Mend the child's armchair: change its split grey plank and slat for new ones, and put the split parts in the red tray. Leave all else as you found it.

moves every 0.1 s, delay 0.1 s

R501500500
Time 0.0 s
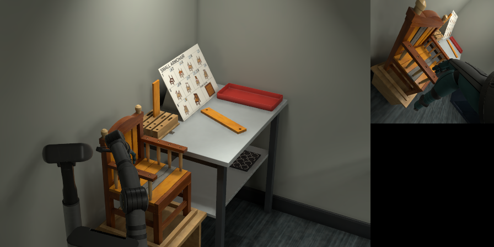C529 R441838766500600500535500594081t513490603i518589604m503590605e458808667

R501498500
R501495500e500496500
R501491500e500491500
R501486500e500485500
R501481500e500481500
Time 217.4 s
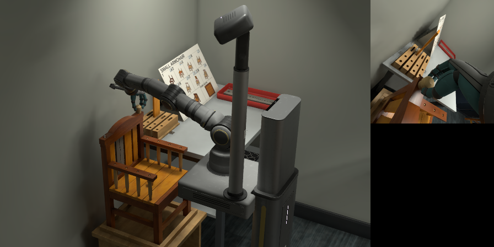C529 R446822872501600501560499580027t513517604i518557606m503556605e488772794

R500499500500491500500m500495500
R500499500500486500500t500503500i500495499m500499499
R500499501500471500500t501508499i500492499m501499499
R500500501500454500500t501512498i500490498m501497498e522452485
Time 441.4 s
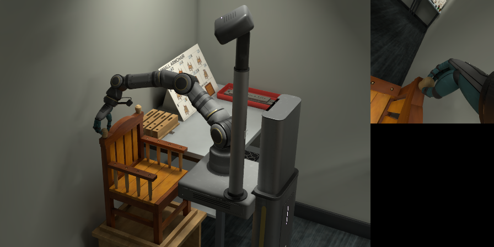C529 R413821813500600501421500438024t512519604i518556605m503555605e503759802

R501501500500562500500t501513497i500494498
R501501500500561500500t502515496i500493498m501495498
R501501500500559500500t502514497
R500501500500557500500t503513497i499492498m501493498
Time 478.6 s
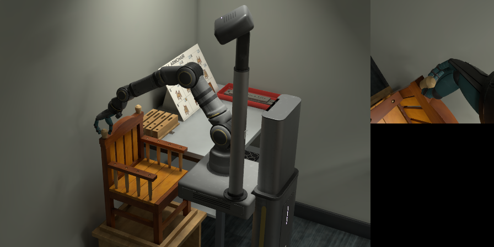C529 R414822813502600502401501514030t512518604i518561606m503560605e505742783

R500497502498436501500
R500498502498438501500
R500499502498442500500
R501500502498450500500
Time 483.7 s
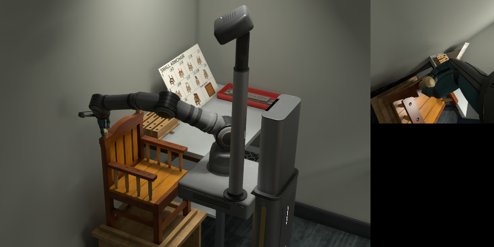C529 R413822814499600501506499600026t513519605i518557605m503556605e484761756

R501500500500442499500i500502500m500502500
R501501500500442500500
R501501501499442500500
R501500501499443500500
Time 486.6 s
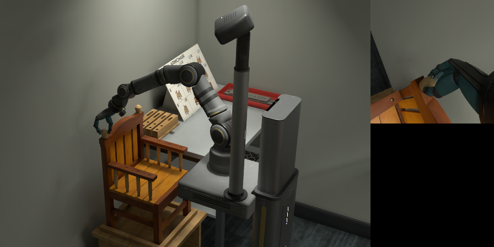C529 R414822814501600500401500515023t511522604i518557605m503557605e506744787

R500500501500558500500
R500500501501560500500
R500499501502561500500
R500499501502562499500
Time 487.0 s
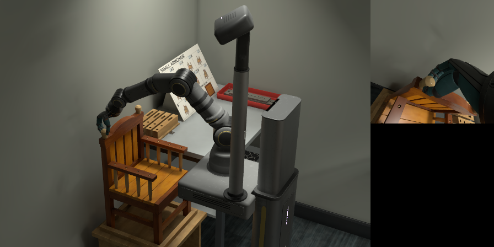C529 R414822814499600498435501576023t512522604i518558606m504557605e497744764

R499499501501562499500
R500499501501559499500
R500499501501555500500
R501499501501546499500t507515496i499491497
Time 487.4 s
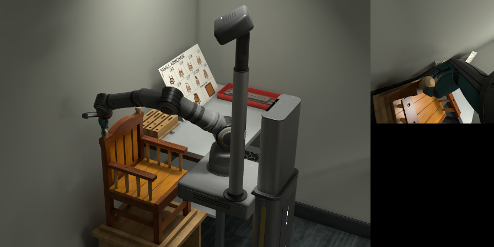C529 R413822814499600500504501600023t510521604i518557606m504557605e485758755

R501500500500530499500
Rt511516496
hold
hold
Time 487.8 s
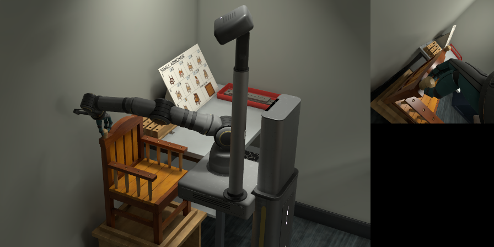C529 R413822814499600501544500590023t509521604i518556605m504557605e479772763

hold
R501500501500498500500t505510498i499494499m500497499
R501500501500494500500t501502500i500498500m500499500
R501499501500478500500t500499500i500501500m500501500
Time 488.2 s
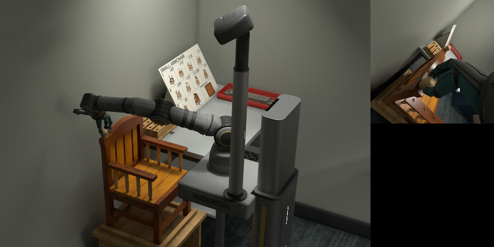C529 R413822814500600501543500590023t511521604i518557605m504557605e479772763

R501499501500462500500t500499500i500501500m500502500
R501500500500449500500t500499500i500502500m500503500
R501500500500446500500t499499500i500503500m500503500
R501500500501460500500m500501500
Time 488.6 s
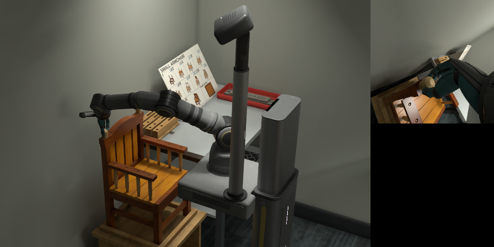C529 R413822814500600500499500600028t511519605i518559605m504559605e485760756

R501499500501478500500i500501500
Rt500499500
Rt501499500m500501500
Rt502500500
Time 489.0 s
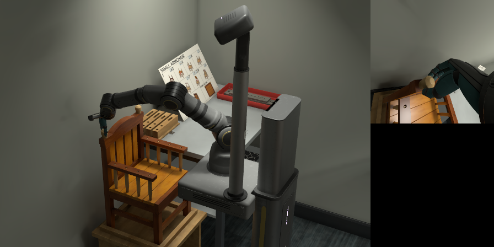C529 R414822813500600501472499596030t511518605i518560605m504560605e490751755

hold
hold
hold
R500500502
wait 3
R500499500499501500500t500504500i500497500m500498500
R500499500499502500500t500507500i500495500m500495500
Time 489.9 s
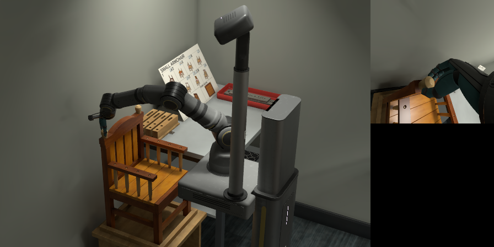C529 R413822814500600501472499596030t512518605i518560605m503561605e490751755

R500499501500504500500i500494500
R500499501500506500500t501501499i500499499m500495500
R500499501500509500500t501503499i499498499m499500500
R500499501500513500500t501509498i499495499m500499500
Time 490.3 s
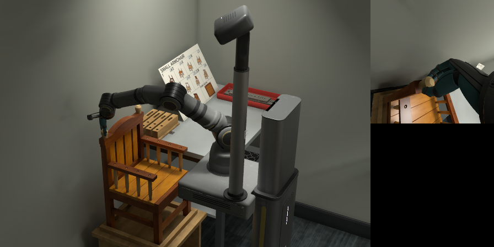C529 R413822814500600501476499597025t512520605i518557606m503557605e490752755

R500499501500525501500t502515497i499491499m500498499
R500500501500537501500t502518495i499489497m501495498
R500500502500546500500t504517496
R500500502500546500500
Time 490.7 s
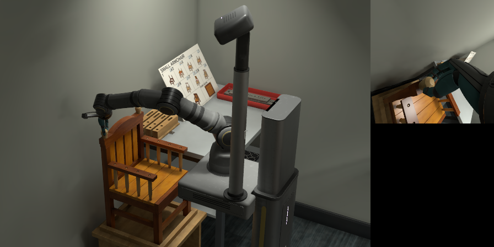C529 R413822814499600500503500600023t509521605i518556606m503557605e485758755

R501500501500533500500t508517496m500495498
R502500500500517500500t510517496i499492498
hold
Rt512517496
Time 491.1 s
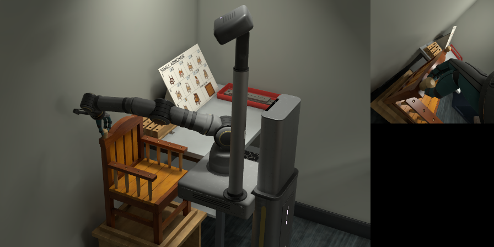C529 R413822814499600501544499590022t506522604i518555605m504557605e479773763

R502500501499501500500
hold
R501500501t512516495i499490497
hold
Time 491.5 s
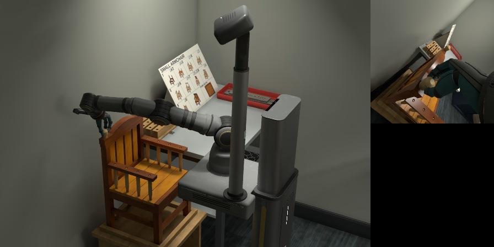C529 R413822814499600501545500589022t508522604i518556605m504557605e479773764

hold
R500499501t509513497i499492498m500496499
Rt503505499i499497499m500499499
R500498501t499500500i500501500m500501500
R500496501t500499500i500501500m500501500
R501487501t500498500i500502500m500502500
R502476500t501498500i500502500m500502500
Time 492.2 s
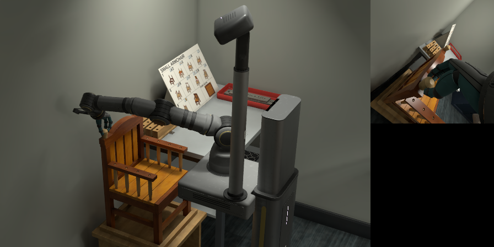C529 R413822814499600500545500589026t508520604i519558606m504558605e479773764

R509465496t501495500i500505500m500505500
R518461490t502491500i500509500m500509500
R533462482t503492500i499508500m500507500
R544466475t503495500e535445457
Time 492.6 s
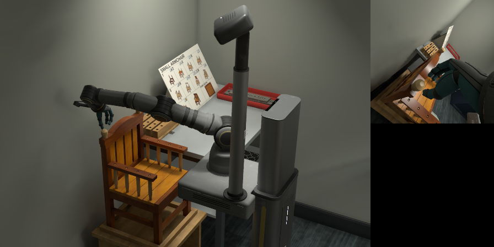C529 R415811812499600500545500589035t509516604i519563606m504563605e481767762

R549471473e541448460
R546475474m500501500e542457470
R538479480t501500500e536468481
R529484485
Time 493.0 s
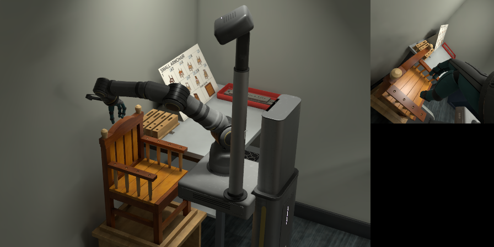C529 R431800803498600500545500589044t512511604i518568606m504567605e494748748

R517490492
hold
hold
R500500501
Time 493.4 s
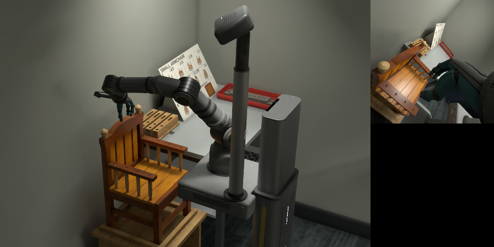C529 R439796799499600500545500589045t512511604i518568606m503568605e502742745

hold
hold
hold
hold
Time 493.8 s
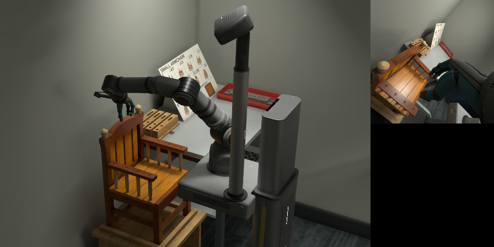C529 R438796799499600500545500589045t512511604i518568606m503568605e502742745

hold
hold
hold
hold
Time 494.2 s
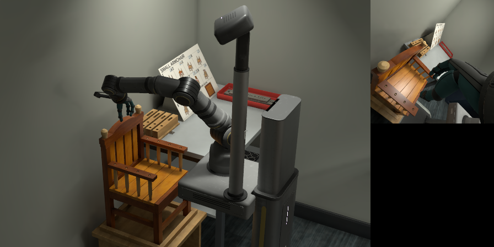C529 R438796799499600500545500589045t512511604i518568606m503568605e502742745

done
